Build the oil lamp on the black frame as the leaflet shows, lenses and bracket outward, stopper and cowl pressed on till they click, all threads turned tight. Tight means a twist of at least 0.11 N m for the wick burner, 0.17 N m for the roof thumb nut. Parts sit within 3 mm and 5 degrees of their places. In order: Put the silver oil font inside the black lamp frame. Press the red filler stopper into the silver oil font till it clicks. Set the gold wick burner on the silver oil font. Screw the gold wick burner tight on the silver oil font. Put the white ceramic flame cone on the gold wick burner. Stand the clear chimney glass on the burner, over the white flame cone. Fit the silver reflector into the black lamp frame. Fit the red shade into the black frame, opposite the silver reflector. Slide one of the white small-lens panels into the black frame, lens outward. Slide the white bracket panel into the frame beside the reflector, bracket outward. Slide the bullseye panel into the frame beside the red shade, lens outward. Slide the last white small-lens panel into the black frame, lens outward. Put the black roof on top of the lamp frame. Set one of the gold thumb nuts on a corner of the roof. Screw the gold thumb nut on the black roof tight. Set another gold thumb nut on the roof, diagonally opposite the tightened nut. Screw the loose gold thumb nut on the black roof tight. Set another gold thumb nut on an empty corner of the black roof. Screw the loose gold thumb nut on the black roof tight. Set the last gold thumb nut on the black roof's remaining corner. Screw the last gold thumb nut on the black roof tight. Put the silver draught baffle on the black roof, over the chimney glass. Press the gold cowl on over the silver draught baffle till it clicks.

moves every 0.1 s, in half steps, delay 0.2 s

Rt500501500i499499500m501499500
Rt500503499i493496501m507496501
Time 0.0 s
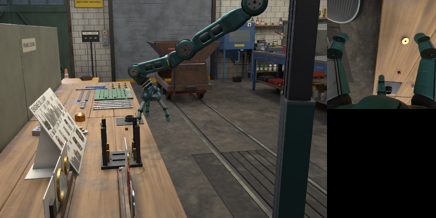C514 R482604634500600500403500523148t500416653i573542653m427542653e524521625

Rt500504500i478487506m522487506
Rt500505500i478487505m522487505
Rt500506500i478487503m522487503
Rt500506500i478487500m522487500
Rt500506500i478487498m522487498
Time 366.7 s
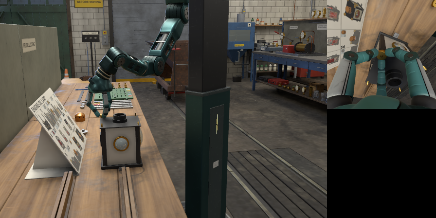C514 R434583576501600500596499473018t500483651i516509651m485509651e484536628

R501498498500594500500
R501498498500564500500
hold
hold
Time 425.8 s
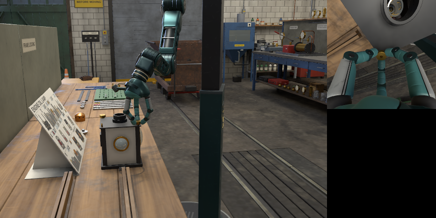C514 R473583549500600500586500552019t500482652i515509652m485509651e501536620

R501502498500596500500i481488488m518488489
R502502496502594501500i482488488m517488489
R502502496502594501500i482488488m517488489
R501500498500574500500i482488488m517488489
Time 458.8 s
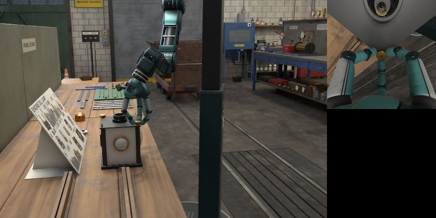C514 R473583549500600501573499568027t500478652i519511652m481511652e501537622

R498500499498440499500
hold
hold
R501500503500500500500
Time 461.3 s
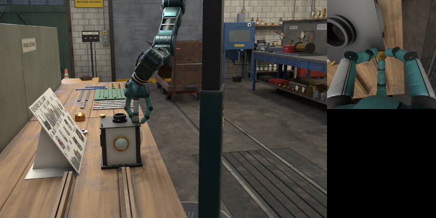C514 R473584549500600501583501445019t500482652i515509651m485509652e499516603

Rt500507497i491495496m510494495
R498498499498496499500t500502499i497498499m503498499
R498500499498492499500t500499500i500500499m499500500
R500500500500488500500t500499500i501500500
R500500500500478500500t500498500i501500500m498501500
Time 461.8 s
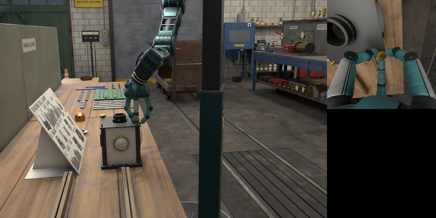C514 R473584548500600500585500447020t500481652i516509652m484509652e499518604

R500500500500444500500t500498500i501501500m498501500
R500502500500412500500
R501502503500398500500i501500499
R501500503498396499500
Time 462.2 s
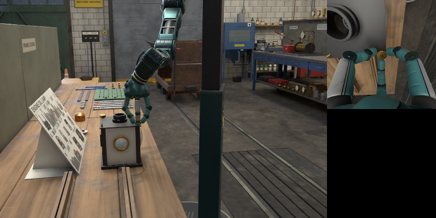C514 R473584548500600500597500476025t500479652i518511652m482510652e501527611

R499500502498396499500t500499500m499501500
R497500501500396500500i501501501
R497500501500396500500t500498500
R499500502498402499500i501501501m499501500
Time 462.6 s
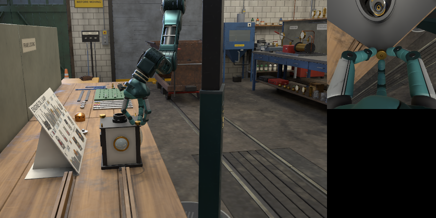C514 R473584548501600501580499560027t500478652i519511651m481511652e501537622

R499500502497440501500
R497500501497480501500
R500500500
hold
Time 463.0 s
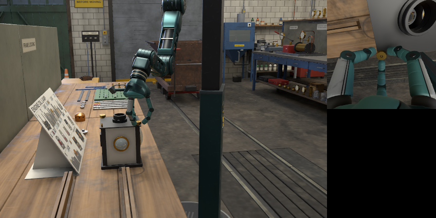C514 R473584548500600500545500590030t500477652i520512652m480512652e498540626

hold
hold
R499500502
hold
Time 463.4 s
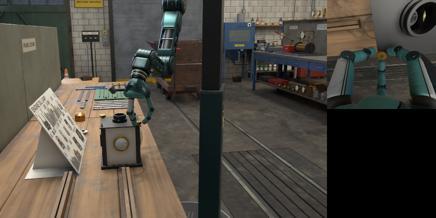C514 R473584548500600500544500590030t500477652i520512652m480512652e498540626

R501500503
hold
hold
hold
R498500499501504498500t500504500i496498500m504498500
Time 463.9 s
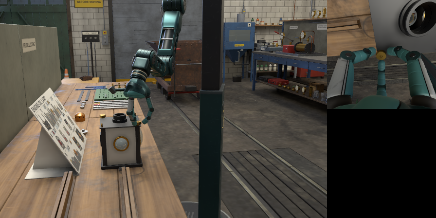C514 R473584549500600500545500590030t500477652i520512652m480512652e498540627

R498500499500508500500
R500500500502512501500t500504500m504498500
R500500500502522501500t500501500i497498499m503498499
R500500500500554500500t500505498i492496496m508495496
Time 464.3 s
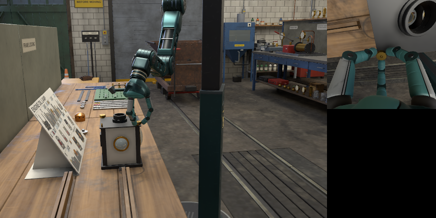C514 R473584549500600500549500587023t500480652i517510652m482510653e499540626

R500500500500586500500t500507497i490495495m510494495
R501500498500602500500t500508496i490494495m511493494
R501500498502606501500t500509496i489494494m513492493
R501498498502604501500t500510495i487493493m514491492
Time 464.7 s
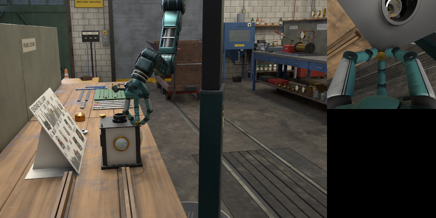C514 R473584549501600500588499547020t500481652i515509651m484509652e501536621

R499498497502604501500t500511494i485491491m516491491
R499498497502604501500t500512494m516490490
R498498499501598503500i484491491
R498498499499560502500
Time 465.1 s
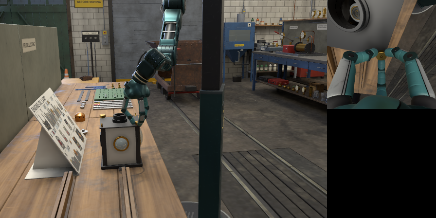C514 R473584549501600500595499470019t500482651i515509651m484509651e501524608

R497496501500522500500
hold
hold
R498496499501496498500t500509496i488493494m512493494
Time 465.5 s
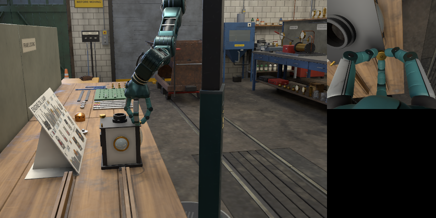C514 R473584549499600500583501445019t500482651i515509651m484509651e499517603

R498496499499490497500t500503499i496497498m504497498
R498496499498486499500t500499500i501500500m499500500
R497498501498478499500t500499500
R500500500501444498500t500498500i501500500m499501500
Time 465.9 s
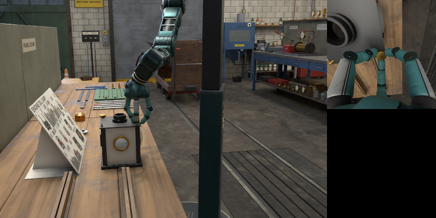C514 R473584548500600500587500451022t500481651i517510652m483510652e500518604

R500500500501412498500
R500500500498398499500i500500499
R499500502498396499500
R499500502497394501500
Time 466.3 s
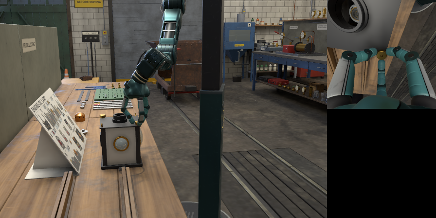C514 R473584548501600501599499514024t500479651i518510652m482510652e501530614

R499502502498396499500
R499502502500396500500
R499500502500402500500
R500500500498440499500
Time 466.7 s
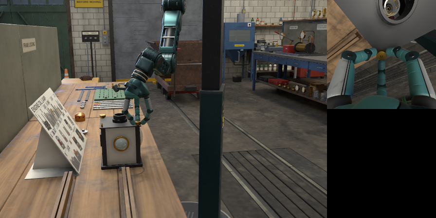C514 R473584549500600501567499574024t500479651i518510651m482510652e500538624

R498500499498478499500
hold
Rm500500499
R499500502500502500500t500500501i500500501m499501500
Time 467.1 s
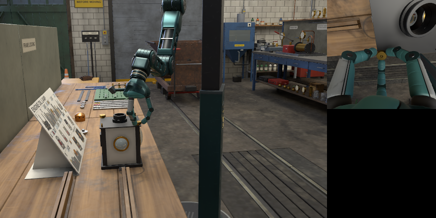C514 R473583548500600500544500590024t500479651i518510651m482510652e498540626

R499500502500506500500t500499500m501499500
R502502501500508500500t500504498i494496497m507496497
R502500501500512500500t500510495i487492493m515492493
R500500500500522500500t500513494i483490490m518490490
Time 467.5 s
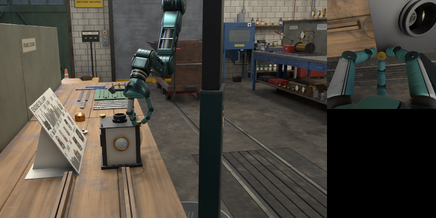C514 R473584548500600500547500588023t500480651i517510652m483510651e499540626

R500500500500554500500t500507498i490494495m511493495
R500500500500588500500
R500500500500602500500t500507497m512493494
R500500500502604501500t500509496i488493494m514492493
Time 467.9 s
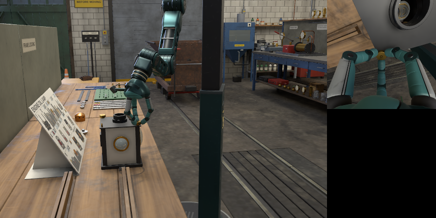C514 R473584549501600500578499563019t500482651i515509651m484509651e501538623

R500500500502606501500t500510495i486492492m516491491
R500500500502604501500t500511495i485492492m517490491
R501500498500604500500
R500498500500596500500m516491491
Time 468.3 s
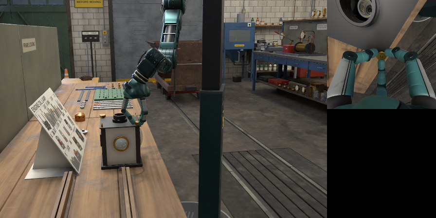C514 R473584549501600500599499489019t500482651i515509651m484509651e501528612

R497498501502560501500
R497498501502522501500
hold
hold
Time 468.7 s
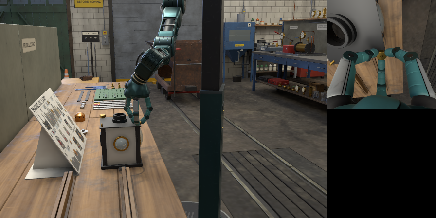C514 R473584549500600501583501445018t500483651i515509651m484509651e499517603

R498500499498494499500t500508497i488493494m512493494
R500500500500490500500t500503499i496498498m504498498
R500500500500486500500t500499500i501500500m499500500
R500500500500478500500t500499500
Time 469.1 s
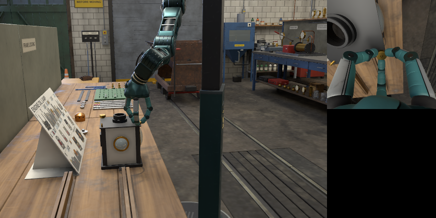C514 R473584549500600500585500448019t500482651i515509651m484509651e500517604

R500500500498446499500t500498500i501501500m499501500
R500502500498412499500
R499500502500398500500t500500499
R499500502500396500500
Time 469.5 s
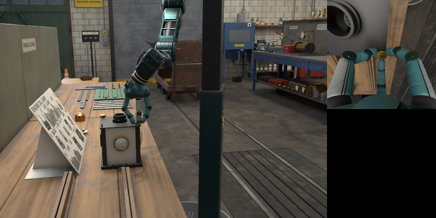C514 R473584548501600500599499485024t500480651i518510652m482510651e501527611

R499500502500394500500
R500500500498396499500
R500500500498396499500t500501500
R499500502497404501500
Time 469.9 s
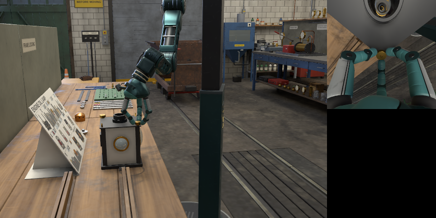C514 R473584548501600501580499560024t500480650i518510651m482510651e501537622

R497500501497440501500
hold
hold
hold
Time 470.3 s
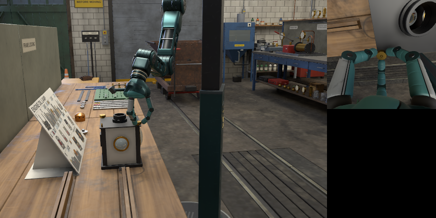C514 R473584548500600500544500590024t500481651i518510651m482510652e498540626

R500500500500504500500t500501502i498499501m502499501
R500500500500508500500
R500500500500514500500t500497501i501500500m499500500
R500500500500522500500t500503498i494496496m506496496
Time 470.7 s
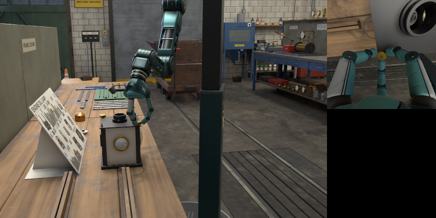C514 R473584548500600500547500588023t500481652i517510652m482510653e499540626

R502502501503554499500t500509495i487493492m513492492
R502500501503588499500t500512494i484491491m517490491
R501500498500602500500t500509495i488493493m513492493
R501498498501604503500t500510495i486492493m515492492
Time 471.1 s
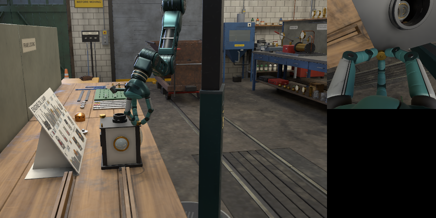C514 R473584549501600501578499563019t500482651i515509650m484509651e500538623

R501498498501606503500t500510495i485491492m515491491
R501498498502604501500
R499498497502604501500m515491492
R498498499502598501500
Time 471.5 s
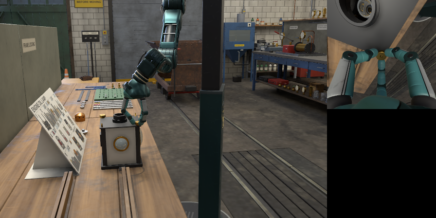C514 R473584549501600500599499489019t500482650i515509651m484509651e501528612

R498496499500562500500
R498496499500522500500
hold
hold
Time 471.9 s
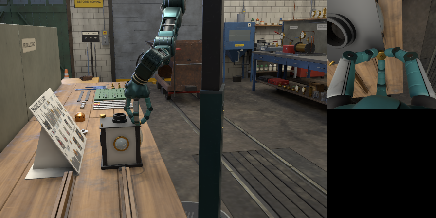C514 R473584548500600500583500445019t500482650i515509651m485509651e499517603

R498498499500496500500t500508497i489493494m511493494
R498498499500492500500t500503499i496498498m504498498
R498498499500486500500t500499500i501500500m499500500
R498498499501476498500t500499500
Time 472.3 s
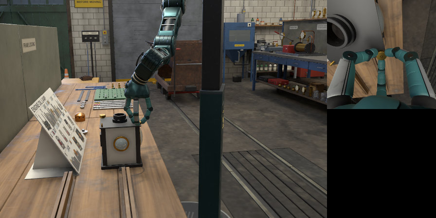C514 R473584548500600500585500447019t500482651i515509651m484509651e500517604

R500500500501444498500t500499500i500500499m499501500
R500502500498412499500
R501502503498398499500i499499499
R500500504500396500500
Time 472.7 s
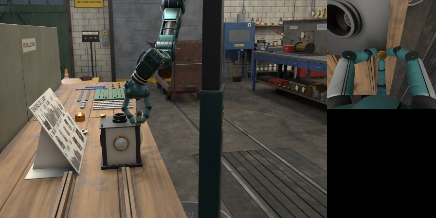C514 R473584548501600500599499486024t500480651i518510651m483510651e501527611

R499500502500396500500i498499500
R499500502498396499500t500500499
R499502502498396499500i499500500
R498500499497404501500
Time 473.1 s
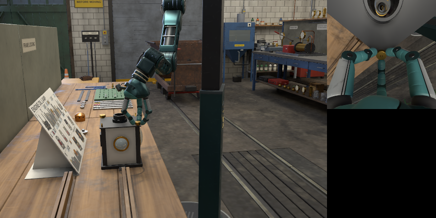C514 R473584549501600501580499560023t500480651i517510651m482510651e501537622

R498500499497440501500t500501500
R498500499500478500500
R500500500
hold
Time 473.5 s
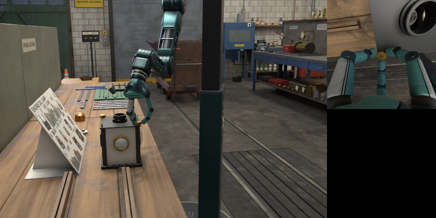C514 R473584548500600500544500590023t500480650i517510651m482510651e498540626

R499500502498502499500t500498502i502501501m500500501
R499500502498504499500t500501502i502501501m502499501
R500500500500508500500i502501501
R500502500502514501500t500502499i496498499m504498498
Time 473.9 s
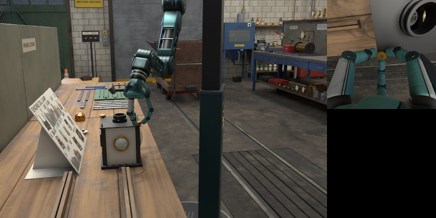C514 R473584548500600500546500589024t500480652i518511652m482510652e498540626

R500502500500524500500t500506496i489494495m510494494
R500500500500554500500m509495495
R500500500502586501500t500504498i493496497m507496497
R500498500502602501500t500506498i492496497m508495496
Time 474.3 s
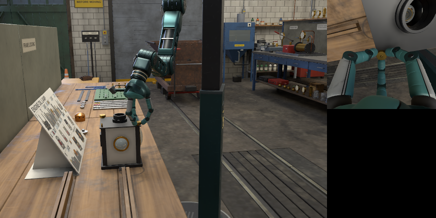C514 R473584549501600500571499570020t500481651i516509651m484509651e500539625

R500498500500604500500t500507497i490494495m510494495
R500500500500604500500t500509496i489493494m512492493
R500498500502604501500t500510495i487492492m514491492
R501498498502604501500t500511494i485491491m515490491
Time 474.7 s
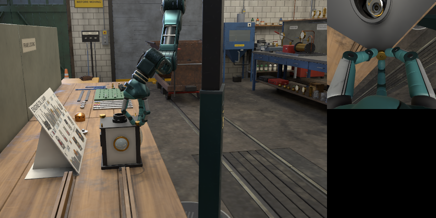C514 R473584549501600500600499509019t500482651i515509651m484509651e501531615

R498498499501598503500t500511495
R498496499499562502500
hold
Rm515490492
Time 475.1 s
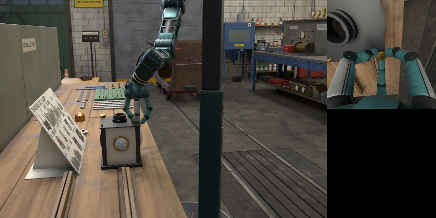C514 R473584548500600500584500446019t500482651i515509651m485509651e500517603

R497498501
Rm515490492
Rm515490491
Rt500508497i489493494m511492494
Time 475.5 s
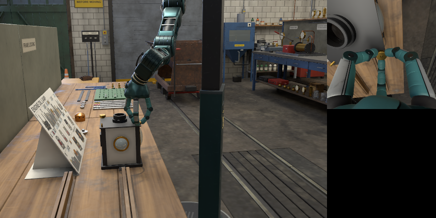C514 R473584549500600500584500445019t500482651i515509651m485509651e499517603

R498498499500496500500t500503499i496498498m504497498
R498498499500492500500t500499500i501500500m499500500
R500498500500486500500m499501500
R500498500500476500500t500498500i501500500m498501500
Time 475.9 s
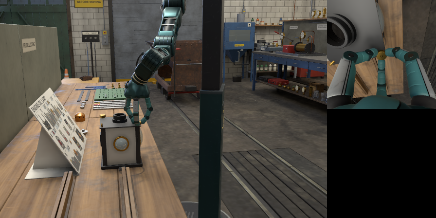C514 R473584548500600500585500447021t500481651i517510651m484509651e499517604

R500500500501446498500
R500502500499414497500
R501502503498398499500i499499499
R500500504499394502500t500501500
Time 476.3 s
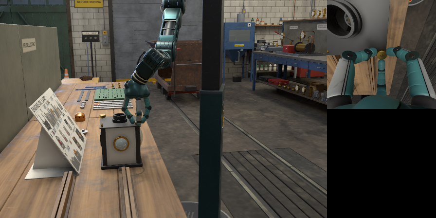C514 R473584548501600500600499494025t500479651i518510652m482510652e501526610

R499500502499396502500
R498500499498398499500
R497500501498396499500t500500499
R499500502500402500500
